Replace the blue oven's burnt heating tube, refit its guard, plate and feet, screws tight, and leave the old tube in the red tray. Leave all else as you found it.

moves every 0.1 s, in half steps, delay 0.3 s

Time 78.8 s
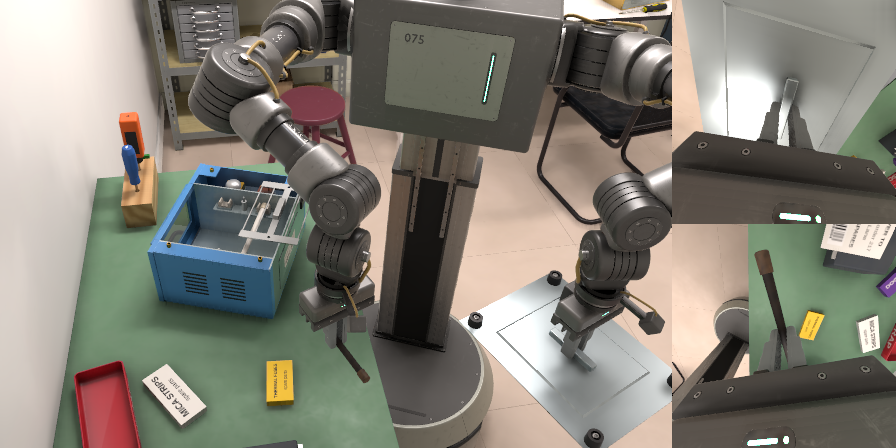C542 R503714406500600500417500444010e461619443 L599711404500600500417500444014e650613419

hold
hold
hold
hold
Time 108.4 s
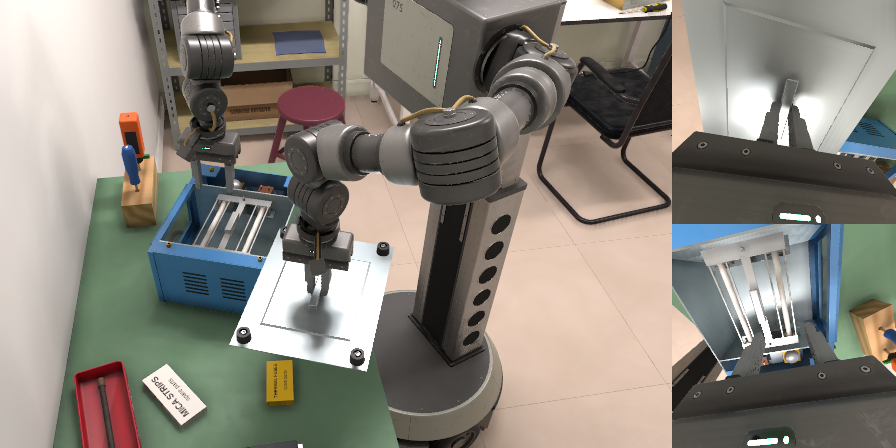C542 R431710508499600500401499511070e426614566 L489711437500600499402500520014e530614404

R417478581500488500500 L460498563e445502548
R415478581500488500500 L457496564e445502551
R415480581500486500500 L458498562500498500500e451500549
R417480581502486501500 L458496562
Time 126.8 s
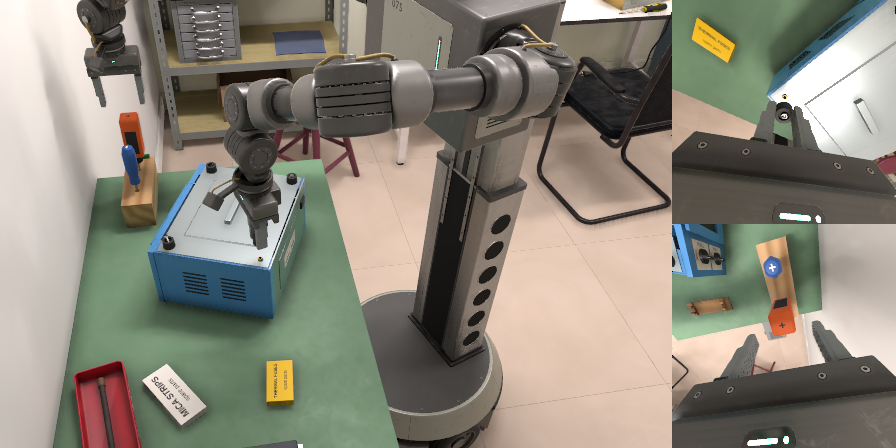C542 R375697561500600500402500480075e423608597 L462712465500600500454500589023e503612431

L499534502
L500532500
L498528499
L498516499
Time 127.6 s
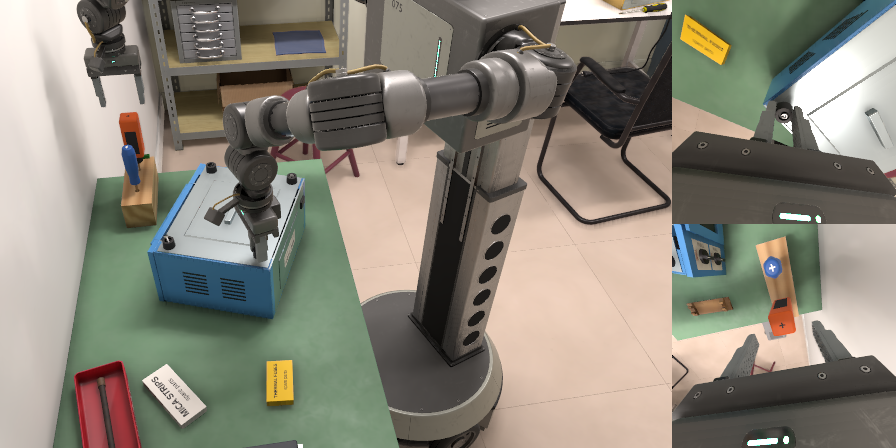C542 R375697561500600500402500480075e423608597 L462721465500600500454500589023e502618432

hold
L500504500
L502508501
L502512501
L502512501
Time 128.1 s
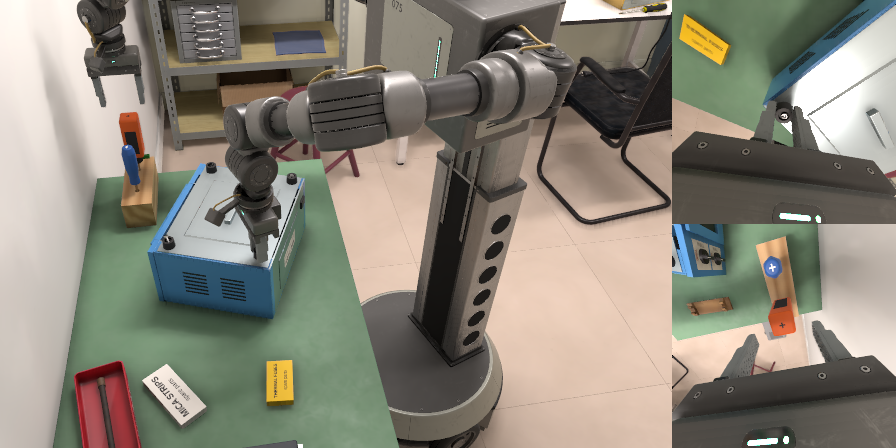C542 R375697561500600500402500480075e423608597 L462721465500600500454500589023e502618432

L500510500
L500504500
hold
hold
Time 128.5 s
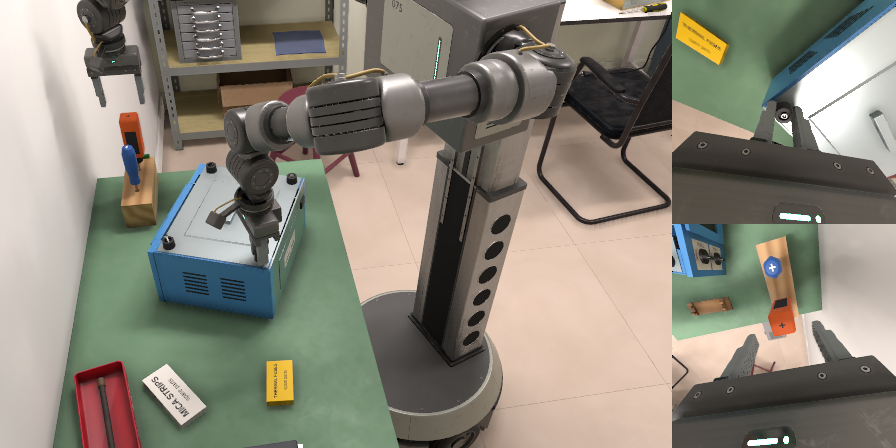C542 R375697561500600500402500480075e423608597 L462723465500600500454500589023e501620432

hold
L500500500500500500510
hold
hold
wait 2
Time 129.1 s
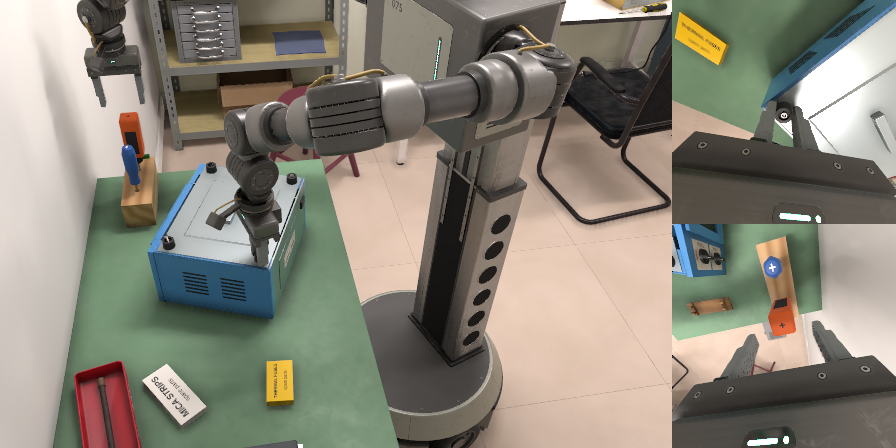C542 R375697561500600500402500480075e423608597 L462723465500600500454500589029e501620432

hold
L500498500
L500488500
L500474500
L500456500
L502444501
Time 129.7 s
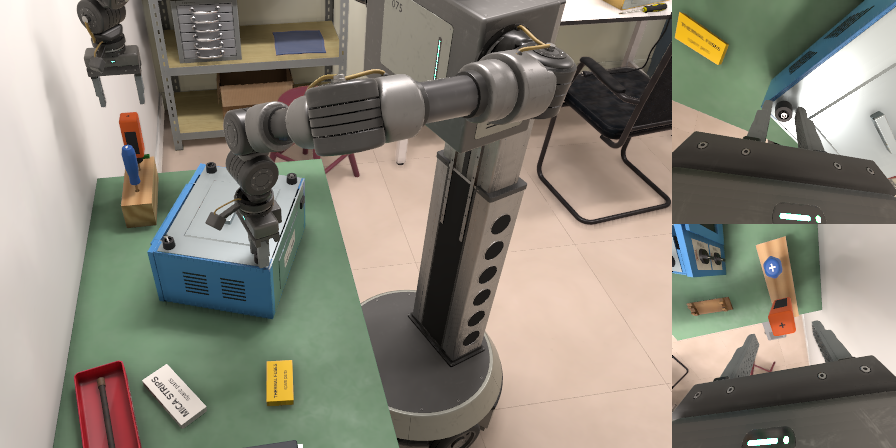C542 R375697561500600500402500480075e423608597 L462723465500600500454500589033e501620432

L503448499
L501460498
L500478500
hold
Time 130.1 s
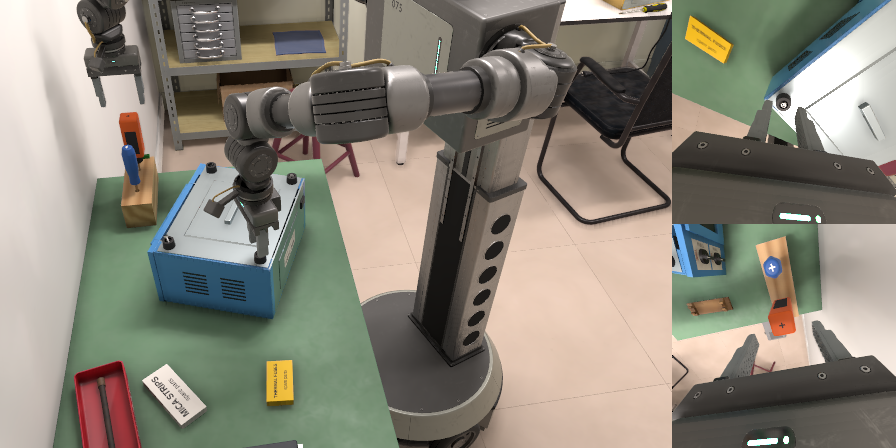C542 R375697561500600500402500480075e423608597 L462714465500600500454500589033e503613431

hold
hold
R502514501499502502500
R505532503e494528517
R504554504499502502500e490548520
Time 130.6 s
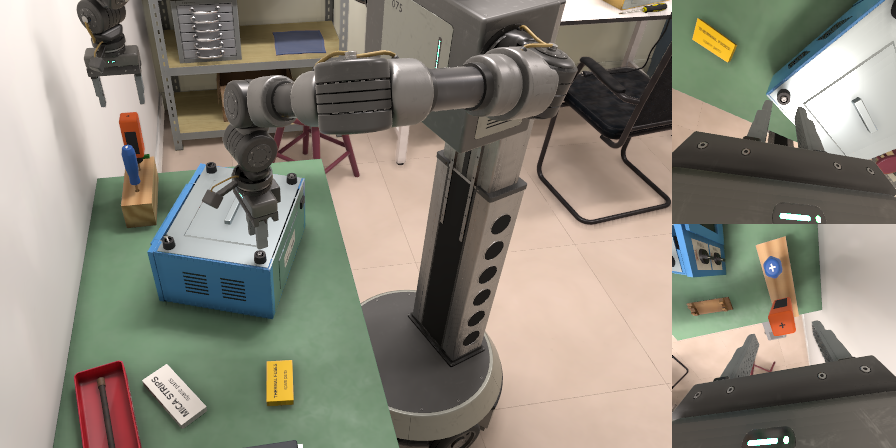C542 R375697561500600500402500480075e423608597 L462711465500600500454500589033e503612431

R502568505e491550513
R501576503
R500576500499500502500
R501574498e494558499
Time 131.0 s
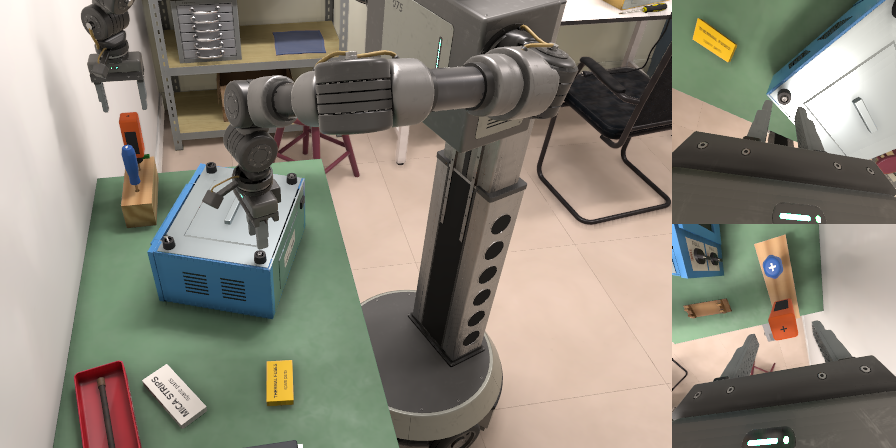C542 R376704562499600500402499481075e421615599 L462711465500600500454500589033e503612431

R500570500e496556496
R500558500e496546496
R498542499
R500524500
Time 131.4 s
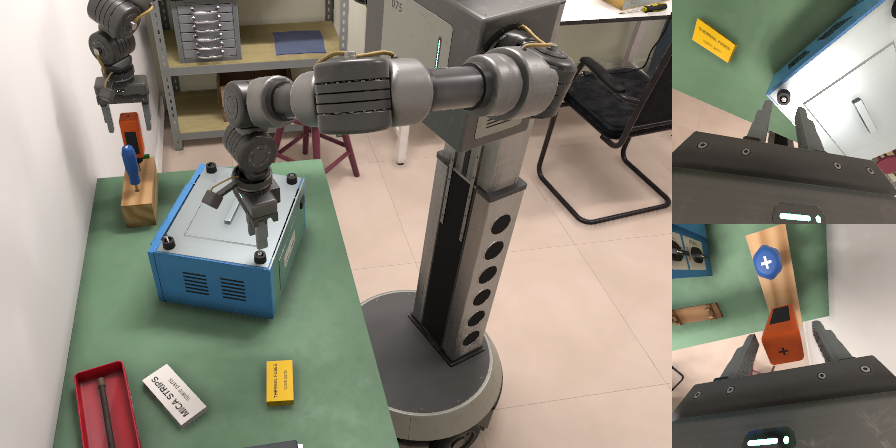C542 R376718562498600500402498481075e420626599 L462711465500600500454500589033e503612431

hold
hold
R502498501500500500460
R500500500500500500460
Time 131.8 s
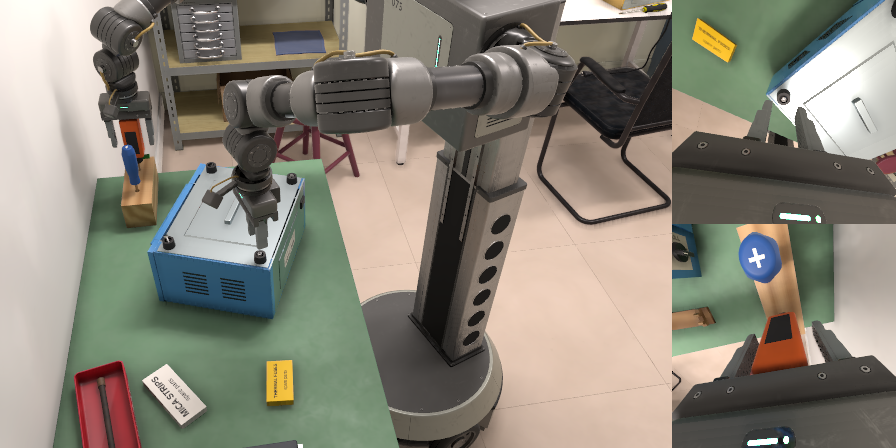C542 R375726562498600499402498481075e420630598 L462711465500600500454500589033e503611431

R500500500500500500460
R500500500500500500460
R500500500500500500460
R500498500500500500460
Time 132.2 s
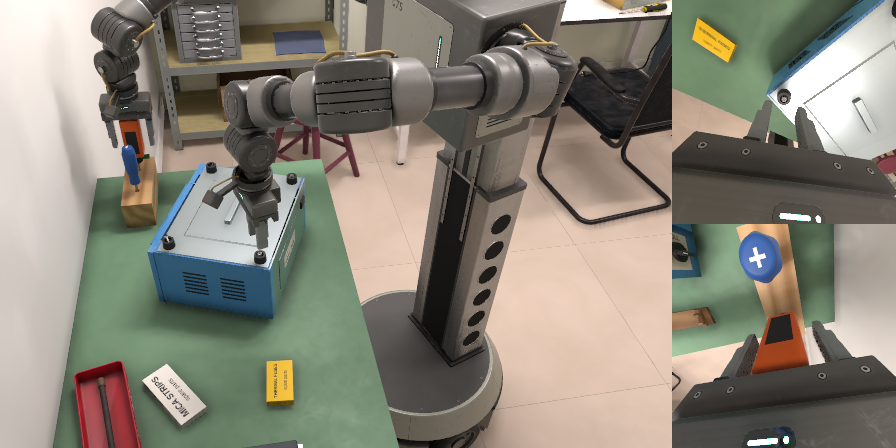C542 R375726562498600499402498481063e420630598 L462711465500600500454500589033e503611431

R500498500500500500490
R500500500500500500490
R501500498500500500490
hold
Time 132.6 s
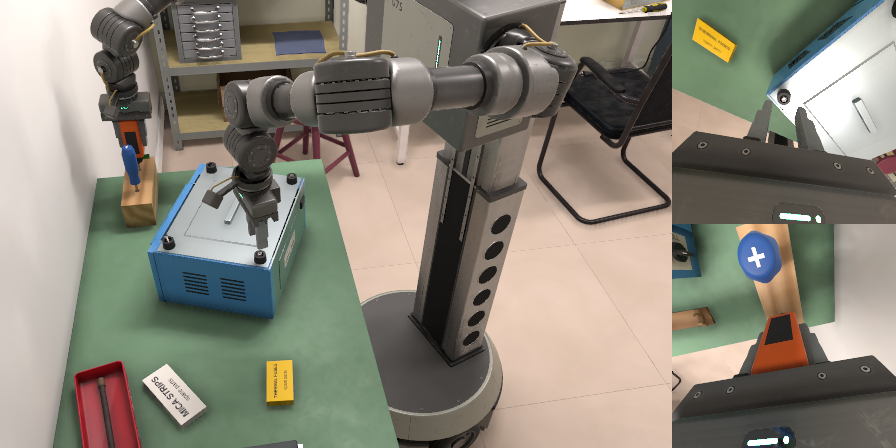C542 R375726562499600499402499481042e420630598 L462711465500600500454500589033e503611431

hold
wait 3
R500478500 L500490509504498506467
R500456500 L497480519507496513500
R500420500 L495464533511496523500
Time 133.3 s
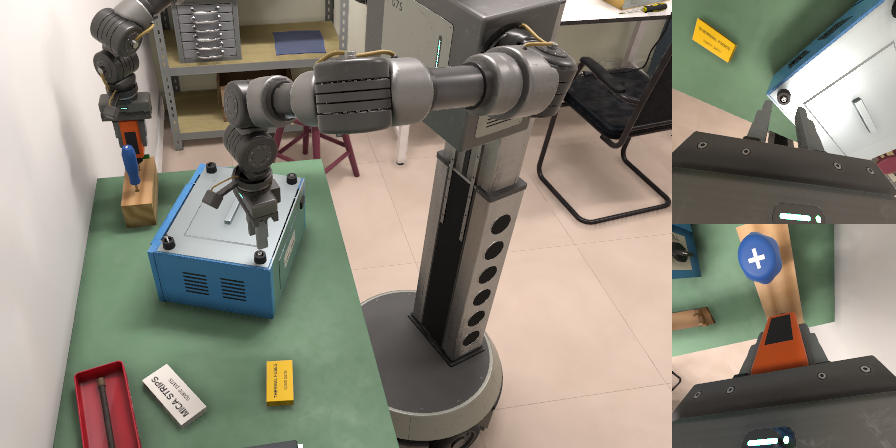C542 R375726562498600500402498481042e420630597 L462711465500600500454500589033e503611431

R502396501 L496452545516496530500
R502378501 L495444551518496536500e537476462
R502374501 L494440553519496538500
R503372499e515424501 L491440554517498538500
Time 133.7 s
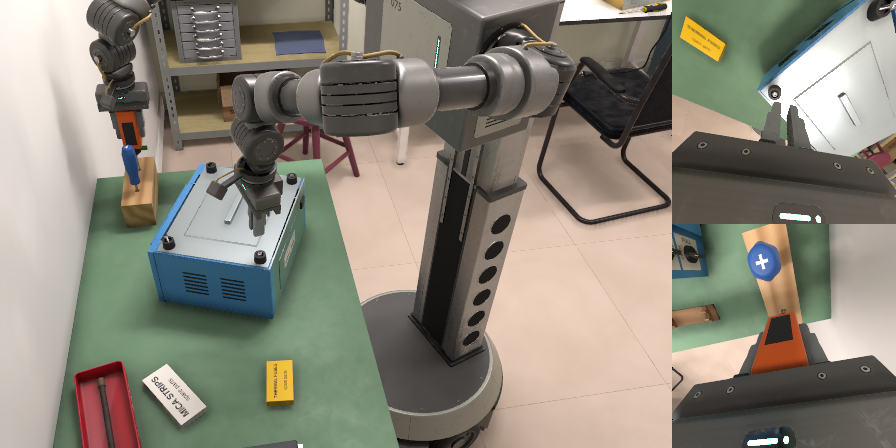C542 R375714562499600499402499481042e420623599 L461705471487599506452489587000e507609426

R501374498e521416495 L490438555517500538500
R504374496e523412485 L490438555517500538500
R512382490501502498500e526416479 L493436555516502539500
R539410466502510492500e523432467 L496438554514502538500
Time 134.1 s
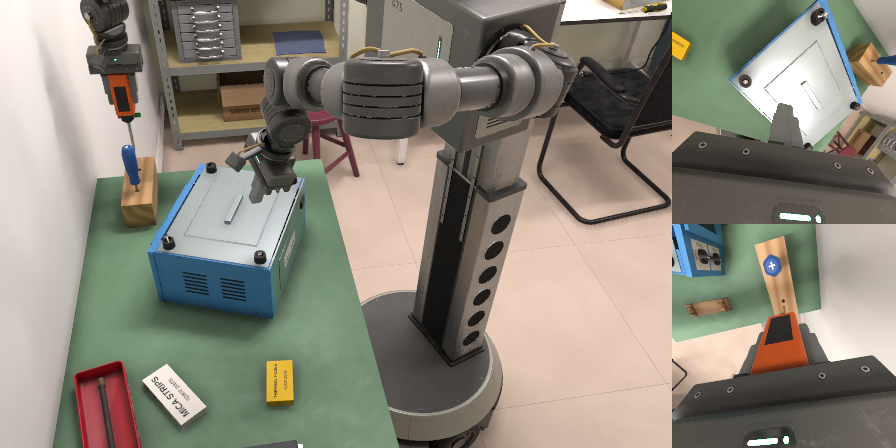C542 R375690562498600499402498481042e423608601 L459694481463591517457467584000e513606421

R568448440503518486500e520448456 L496442549513504536500
R587480425503522481500e515464456 L496454538511504528500
R589496421501522480500e511476461 L496466525508504520500
R590504418500524478500e505492462 L499482515504502511500
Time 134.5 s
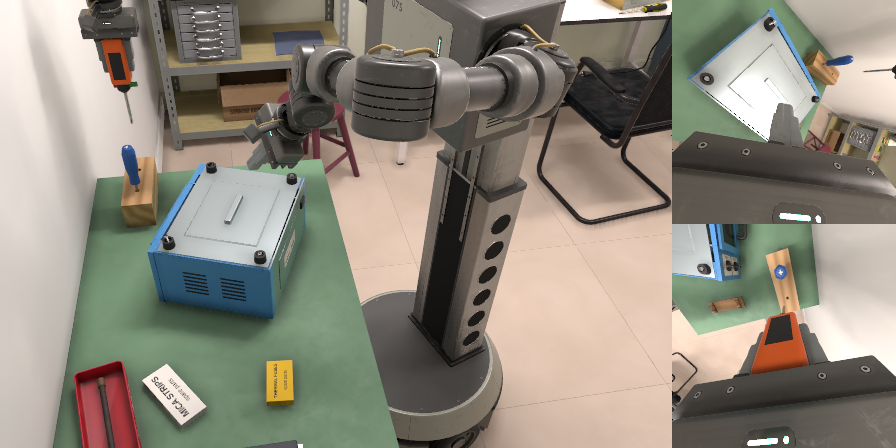C542 R382673556503600500401503487042e427595595 L458682492442577525468450580000e516604419

R592506419499526475500e504498462
R595506418499526475500e499506466
R596508416496526476500e495514475 L500500500
R597508412496526476500e490526479
